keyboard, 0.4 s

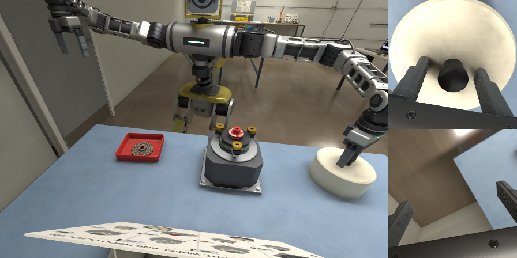R -466 167 750, 0 100 0, 90 0 -44, 110. L 509 403 418, 0 100 0, -88 0 -48, 60. Base. Camera 498, 1 57 82, 100 -2 0

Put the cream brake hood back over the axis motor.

L> f1 x38
